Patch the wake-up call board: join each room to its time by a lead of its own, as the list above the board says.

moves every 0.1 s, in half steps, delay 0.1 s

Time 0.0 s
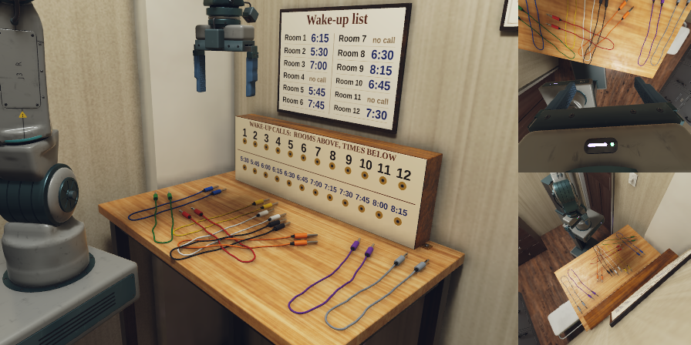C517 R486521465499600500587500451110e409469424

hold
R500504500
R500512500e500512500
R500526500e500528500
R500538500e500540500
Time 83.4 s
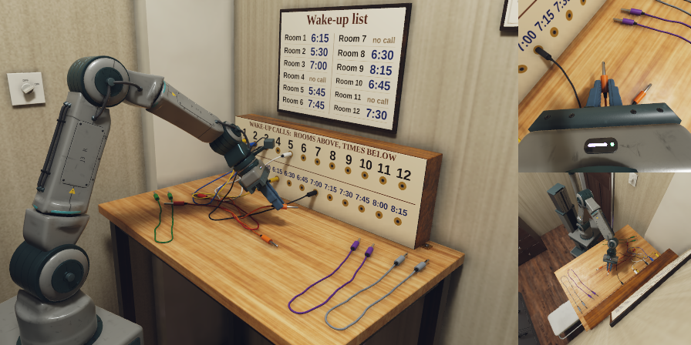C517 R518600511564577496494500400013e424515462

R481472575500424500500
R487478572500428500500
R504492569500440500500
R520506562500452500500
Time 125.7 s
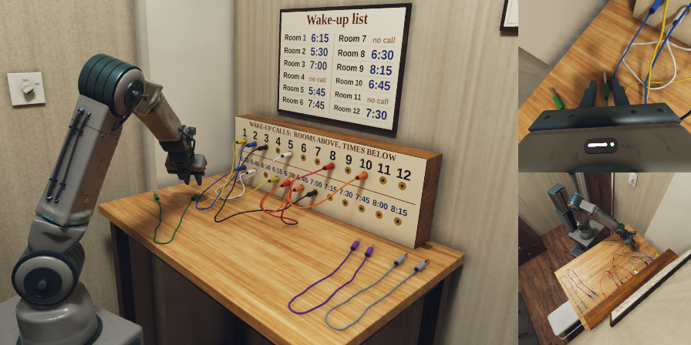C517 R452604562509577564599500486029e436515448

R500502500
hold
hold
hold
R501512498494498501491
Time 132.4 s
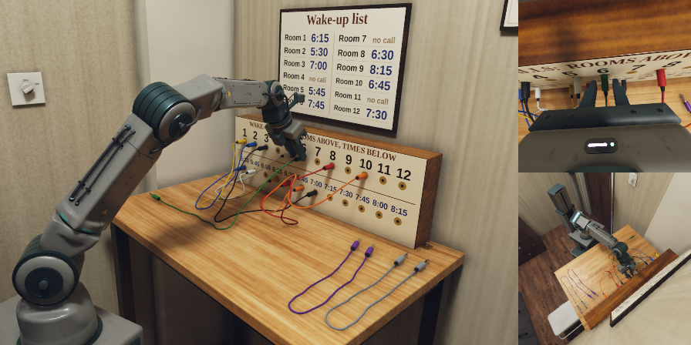C517 R533577548542583538567500426029e458529454

R420486480501482498500
R400502494501470498500e454464450
R385518510503460499500e463472453
R378528520503454499500e473480460
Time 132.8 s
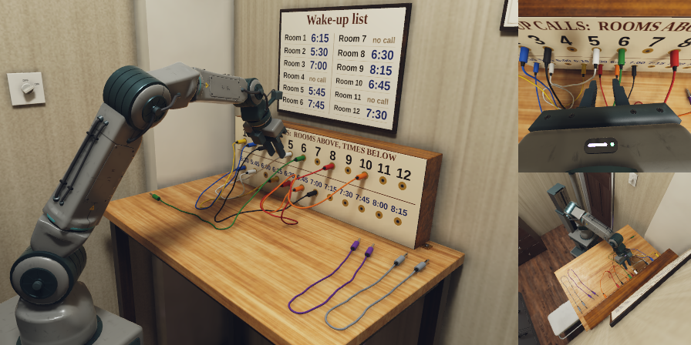C517 R514575544536582545578500438029e448521444

R374532524503450499500
R374534524503450499500
R374534524503450499500
R373534526502450501500
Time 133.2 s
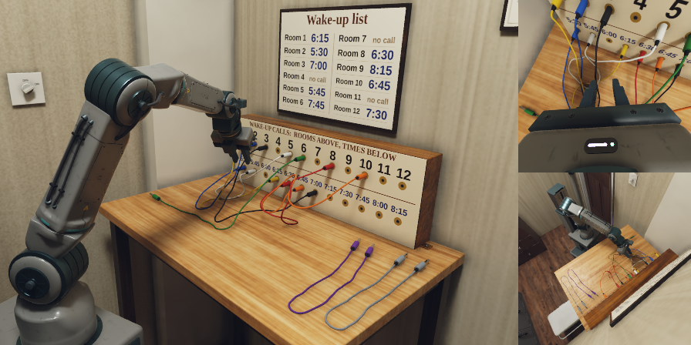C517 R488582549519580557595500469029e443517437

R372534523502450501500e532516482
R372534523504450500500
R374534524504450500500
R371532525503450502500
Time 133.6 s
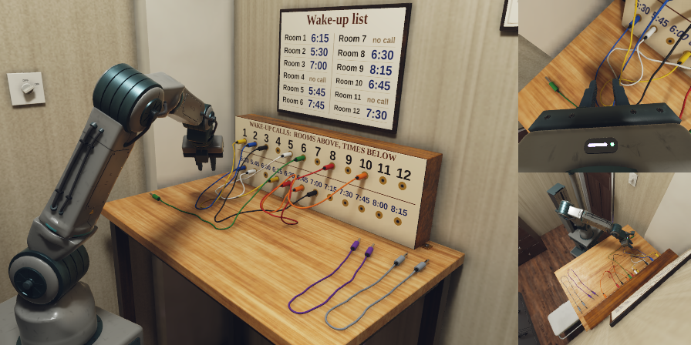C517 R461590553498579561600499504029e447519433

R371534525503450502500
R377534522503450502500
R388538520503452502500
R408542515502458501500
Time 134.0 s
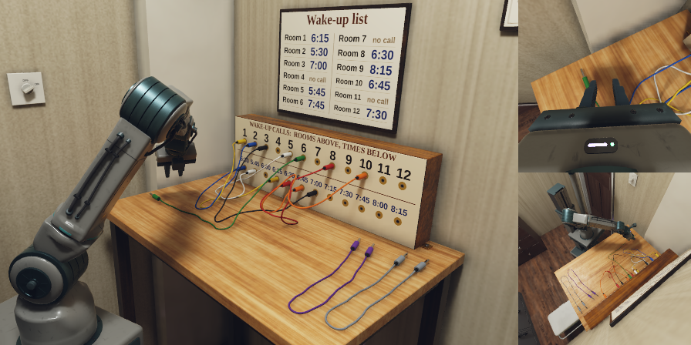C517 R434597558475578558592500540029e457525438

R440540509502468501500
R466532505501478503500
R487520501501488503500
R496510500500494500500
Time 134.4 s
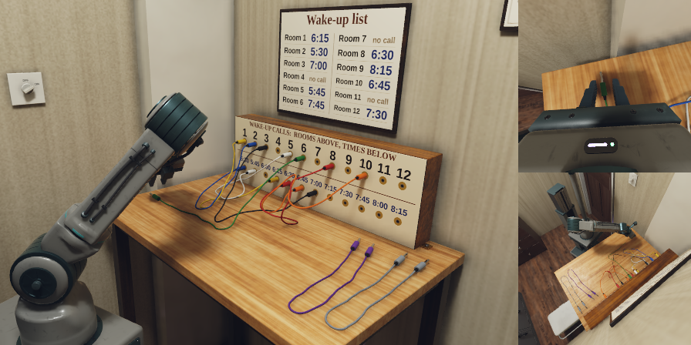C517 R423604560462577552581500558029e465533447

hold
hold
R502500501
hold
hold
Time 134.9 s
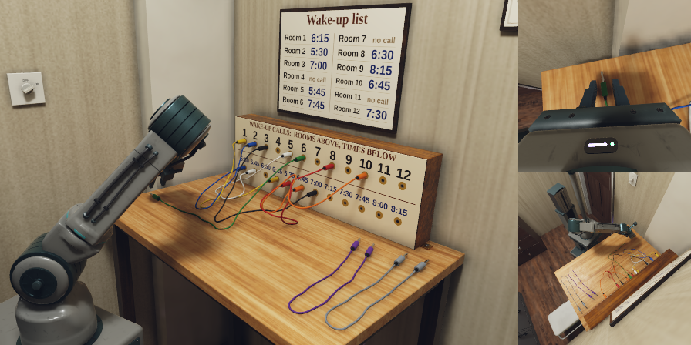C517 R423605560462577552580500559029e466534447

hold
R499510497500496500500
R500524496500494500500
R502540494500492500500
R500548493500492500500
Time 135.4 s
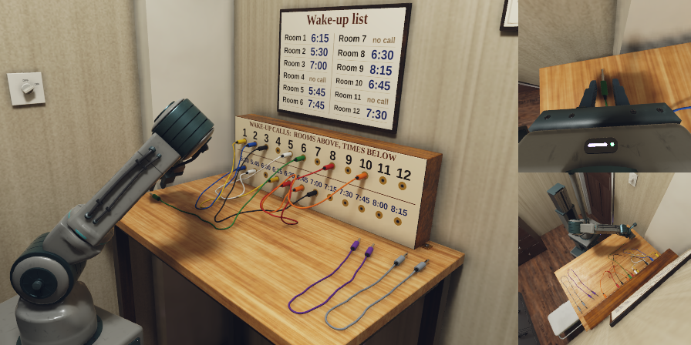C517 R423608559460577550579500562029e468536448

R499540494500494500500
R499526497
R500510500
R502504501500500500471
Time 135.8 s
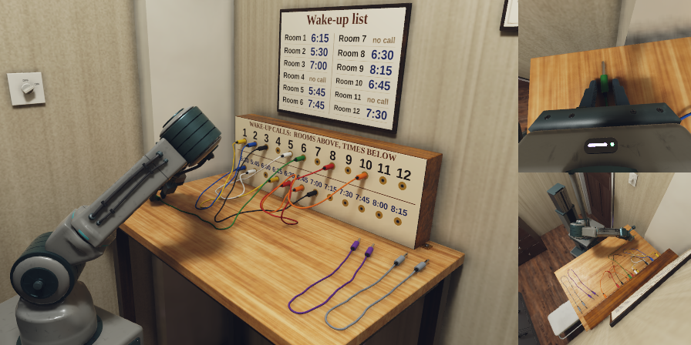C517 R423615558459577549576500565029e471540450

hold
hold
hold
R502500501
R506492499500504500500
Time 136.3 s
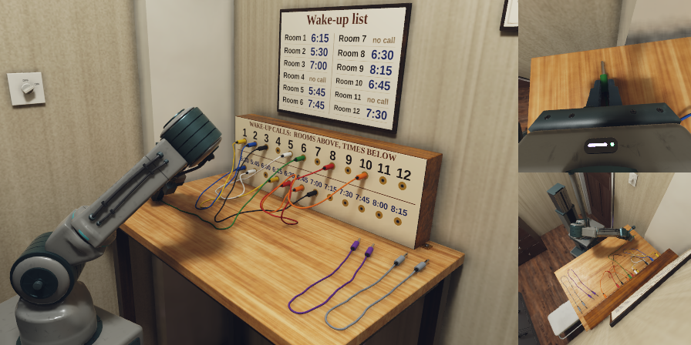C517 R422615558458577549576500565012e471540450

R507480493500508500500
R514460481500514500500
R526446469500520500500
R545446448500528500500
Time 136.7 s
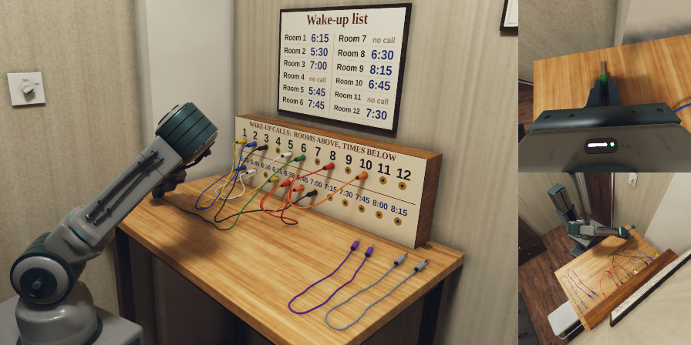C517 R424611556461577551580500560012e469536446

R560456431500534500500
R573470414500538500500e454466386
R583480406500540500500
R588484402500542500500
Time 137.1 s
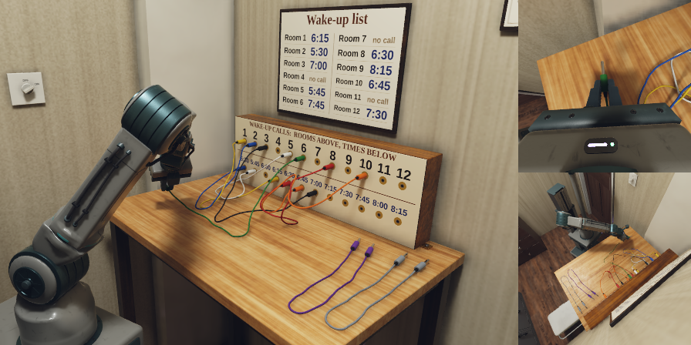C517 R436602543475577559592500540012e459527425

R587484399500542500500
R587484399500542500500
R589484400500542500500
R592488402499540502500
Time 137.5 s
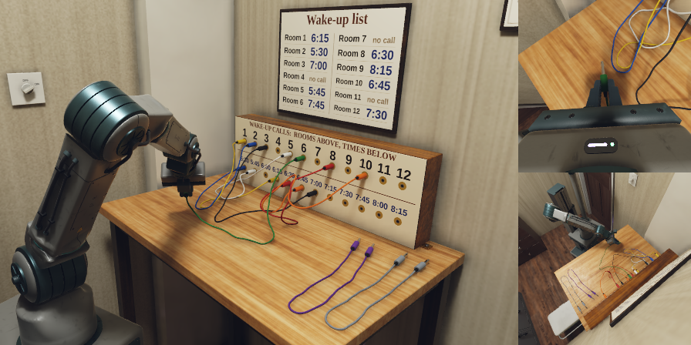C517 R455599522494576564600500510012e446524402

R596490404499540502500
R602496408500540500500
R608498414499538497500
R613502418498536499500
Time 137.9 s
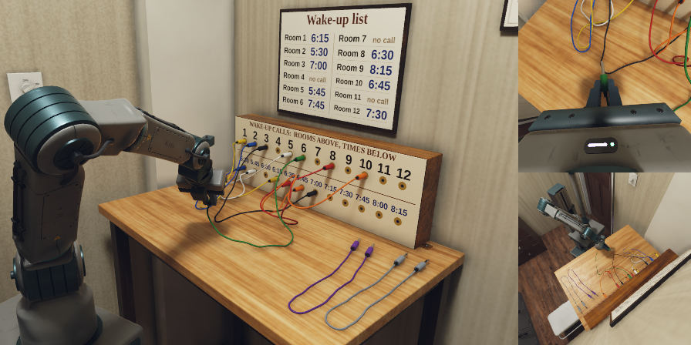C517 R475597502512576563598501480012e433524388

R613502418500536500500
R612504419500538500500
R612502419498538499500
R612502427498536499500
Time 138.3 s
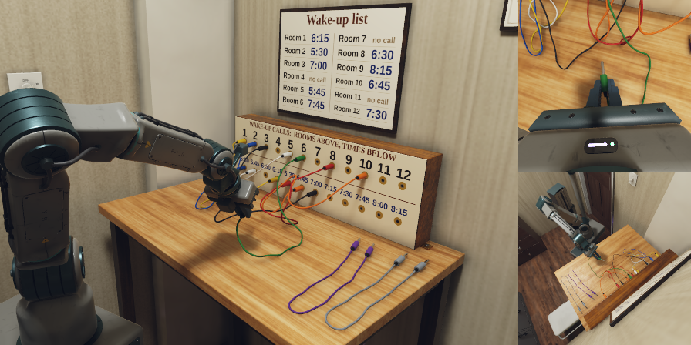C517 R499597485528576558590501455012e429524386

R614504439498532499500
R616506469500528500500
R617506502500524500500
R615508535498518499500
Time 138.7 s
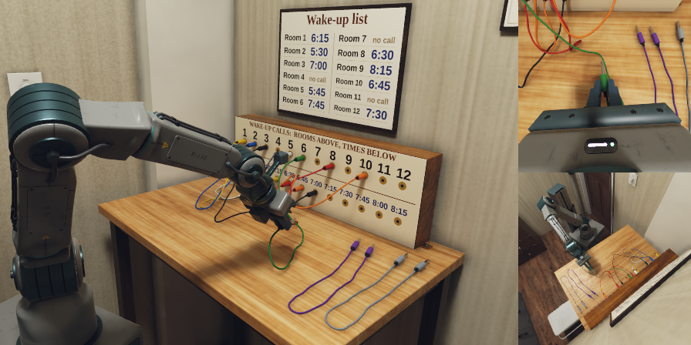C517 R519598473539577550578501438012e435523391

R613508557499514497500
R603510569499510497500
R589510573499508497500
R574512575
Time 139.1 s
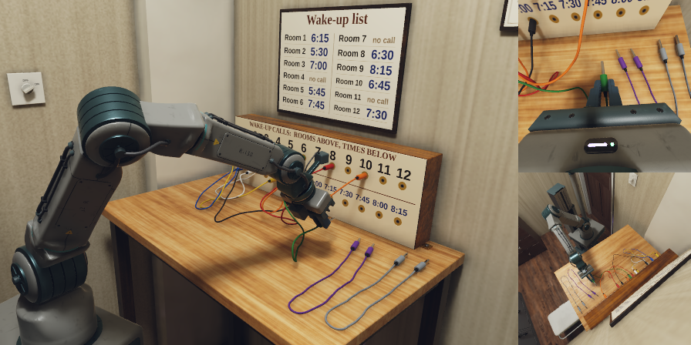C517 R546600483546577545569501428012e452527405

R560512573
R548510563e552534545
R535508550
R521506530
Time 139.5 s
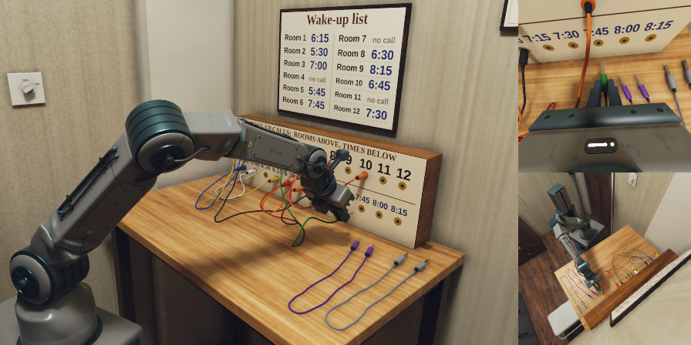C517 R559602497547577544568500427012e465533417

R508502517
hold
hold
R500500500
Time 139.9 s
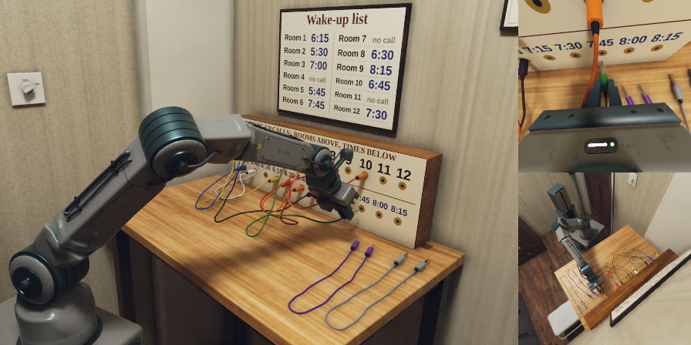C517 R562603501547577544568500427012e468536420

hold
R502500501
R502498504500502500500
R505496508500504500500
R506496509500506500500
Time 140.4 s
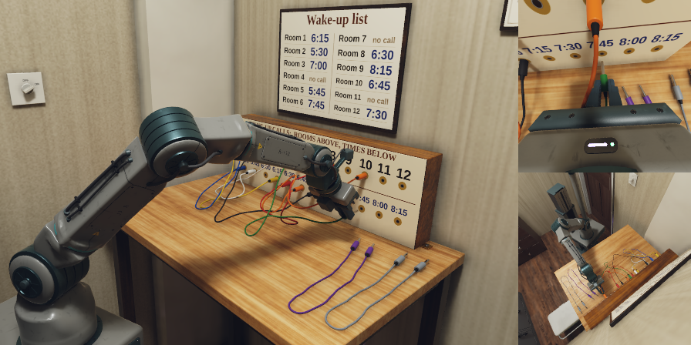C517 R562603501547577544568500426012e469536421

R506498509
R510498511
R513500513
R515500517
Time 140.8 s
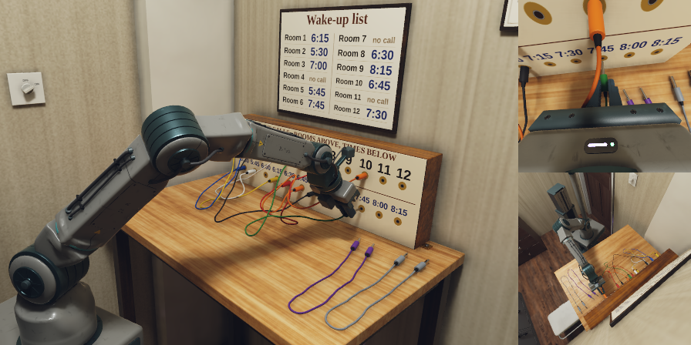C517 R564602503548577542566500425012e469536424

R517500518501500498500
R518498521
R519498519
R522498521
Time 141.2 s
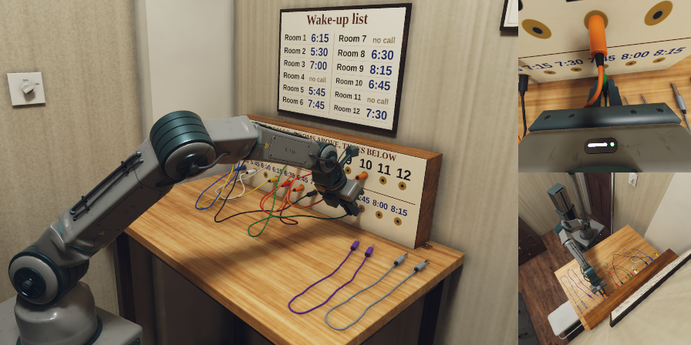C517 R567602506549576542566500425013e472538426

R521498523
R522498525505500496500
R522498525
R515496521506500494500
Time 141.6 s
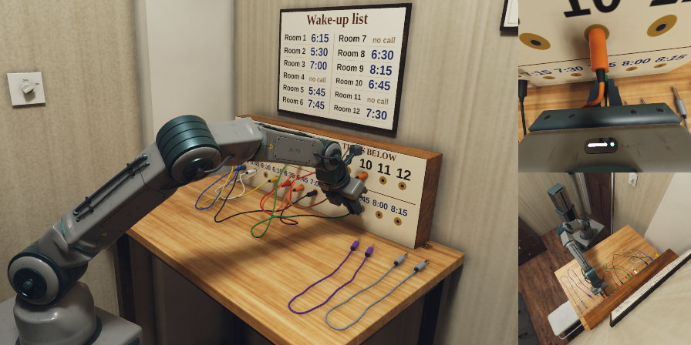C517 R569602508548577541566500425012e474541429

hold
hold
R505498508499500502500
R502498504499500502516
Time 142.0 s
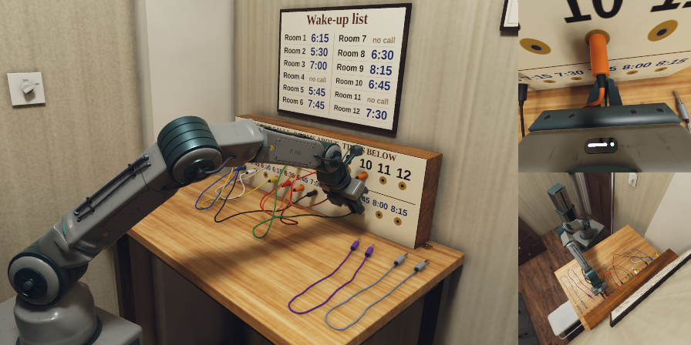C517 R570602509550575543566500425013e474541429

R501498503
R502502501498500503500
hold
R500502500
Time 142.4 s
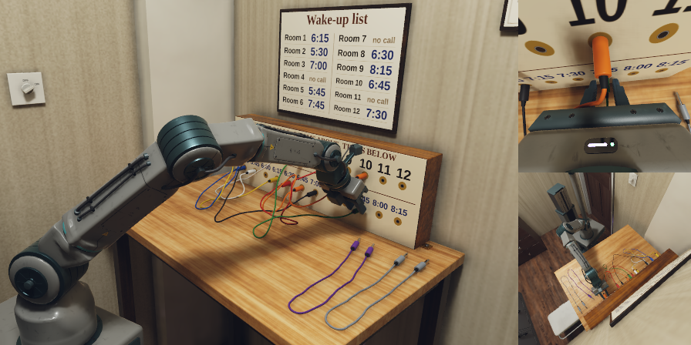C517 R570602510549575544566500425029e474541429

R495500492
R485496483
R465486466
R447478452
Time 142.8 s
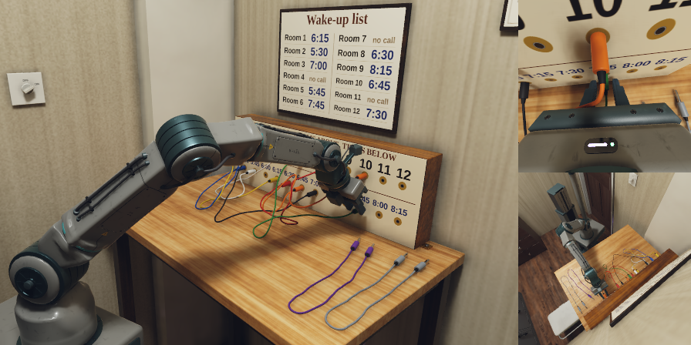C517 R569602508549576543566500425029e473540428

R434472440e439450447
R430472435499500502493e431452445
R427470433e425454446
R429472436e426458449
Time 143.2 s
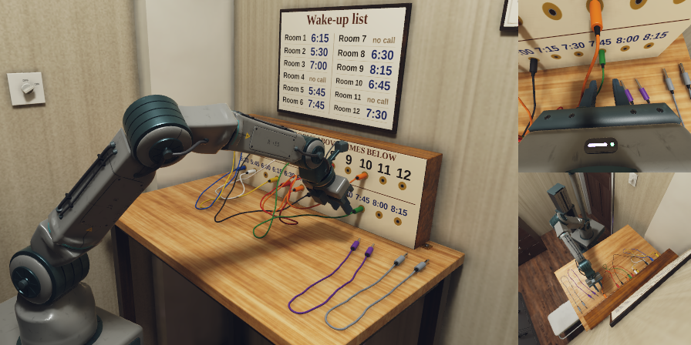C517 R556596496549576543566500425027e461529418

R445480442500496500500
R468490449500490500500
R512508465499482502500
R552524481499474502500
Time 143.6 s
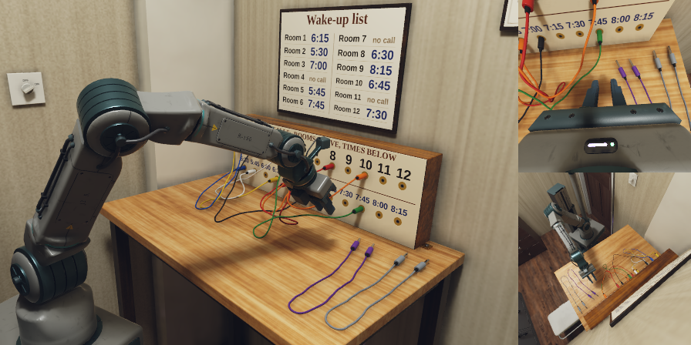C517 R545592484548576544568500427022e448524407

R577542494499468502500
R578552497499468502500
R557550500500474500500
R532542501500480500500
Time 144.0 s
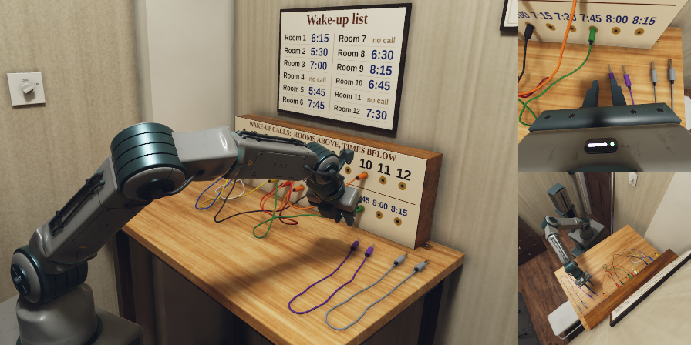C517 R558599481537577553582500443022e466541399

R512522500
R504510500500496500500
hold
hold
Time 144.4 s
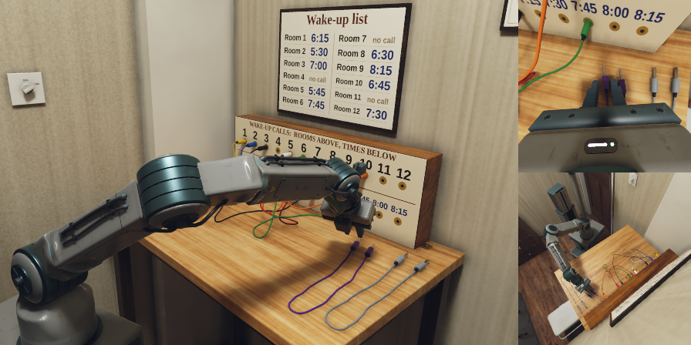C517 R562605481531577556587500451022e473549398

R504512505500500500507
R508524510500496500500
R510540514
R509548513501496498500
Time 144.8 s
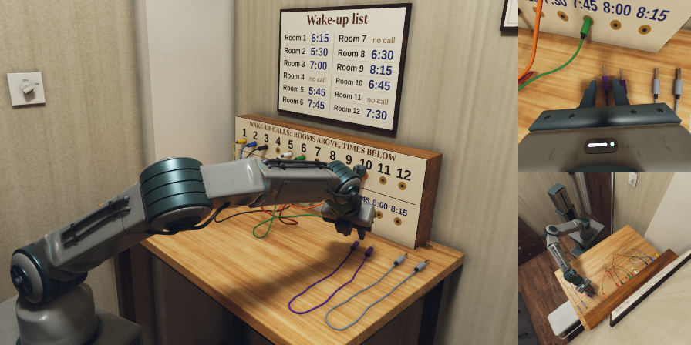C517 R563608482530577556588500452029e474551398

R505542510
R503528502500498500500
R500512500
hold
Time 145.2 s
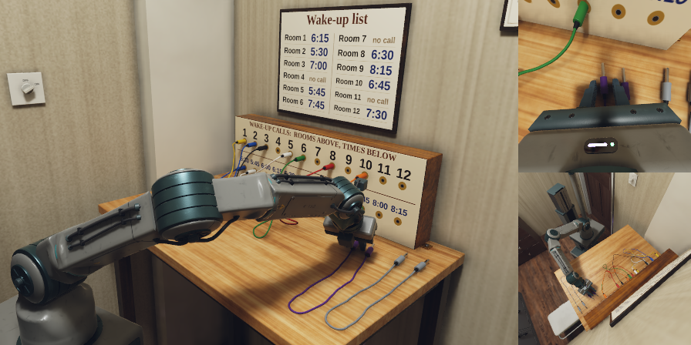C517 R565615484530576557589500454029e477555399

R498508499497500501471
hold
hold
hold
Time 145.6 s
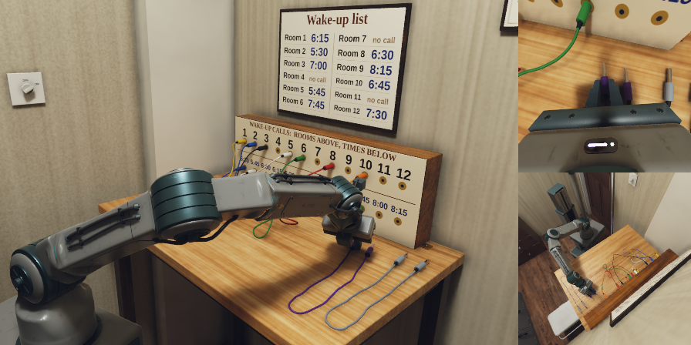C517 R564615485530577557589500454012e477555399

R505506496
R503498492500504500500
R499486487500506500500e488488493
R489460484500510500500e474468493
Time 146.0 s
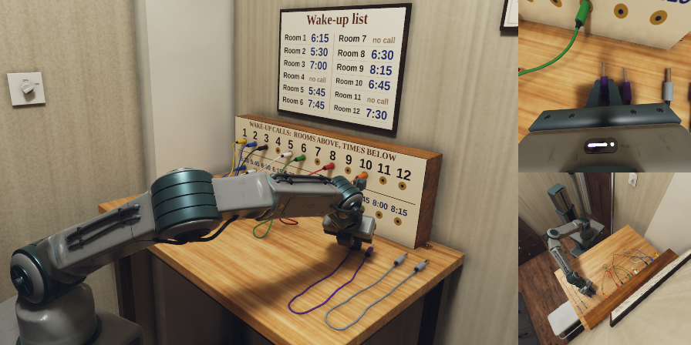C517 R564615484530577557589500453013e477554399

R477436488498514499500e459446498
R465422504500520500500
R455420523500526500500
R447432554500526500500
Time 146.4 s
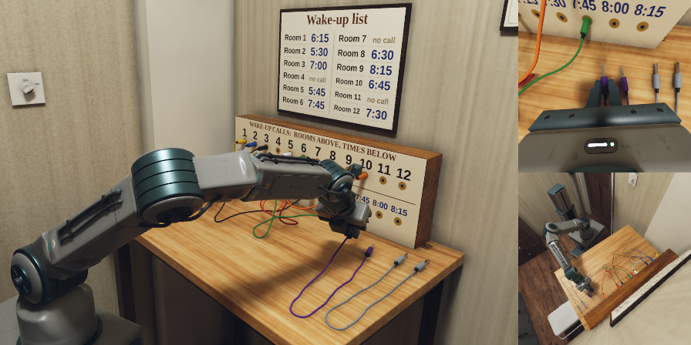C517 R560604482536576554583500444013e469544398

R446452579500526500500
R460482590500520500500
R474502590500516500500
R498524574500510500500
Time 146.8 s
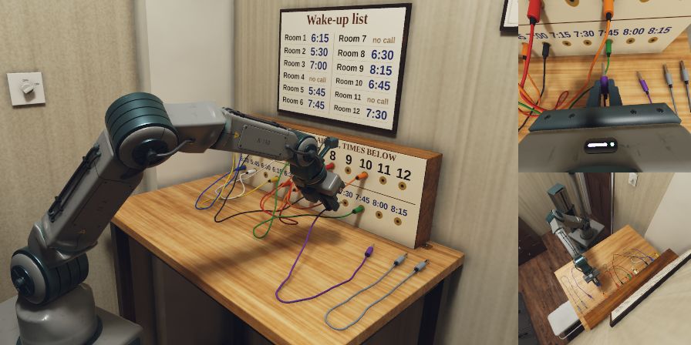C517 R549594496545577546572500430013e458528414

R513534558
R522536540
R521528527
R514516516
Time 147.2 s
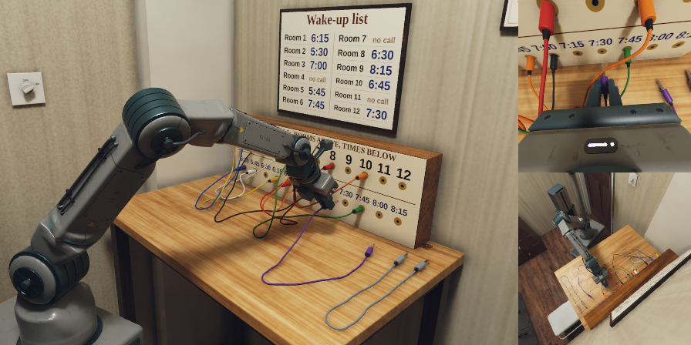C517 R551600509547577544568500427013e462529426

R507508507
hold
hold
hold
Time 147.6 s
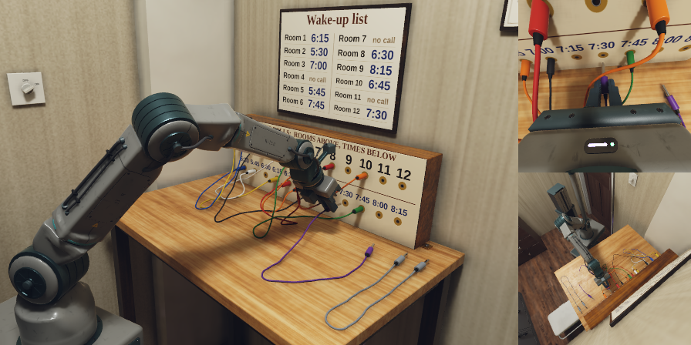C517 R553602512547577544568500427013e464531428

R509502508499502502500
R516504515499504502500
R519504519
R516500515e518516509
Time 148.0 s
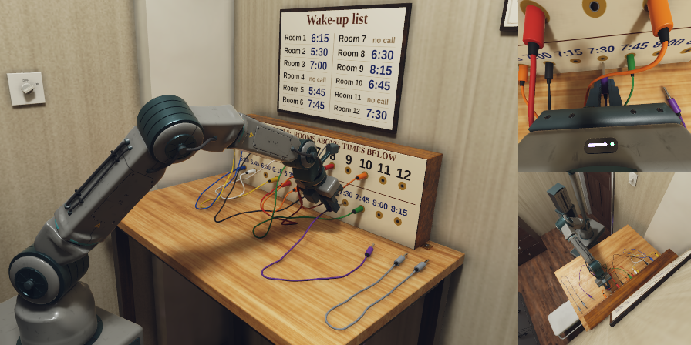C517 R555603513547577543567500426013e466532430

R518498516
R520500517
R519500522
R518500521501500498500
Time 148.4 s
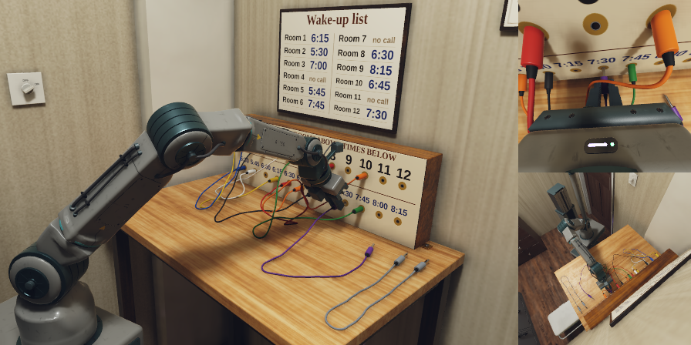C517 R558603517547577543567500426013e469536432

R519500522
R519500522
R521500523505500496500
R514500518
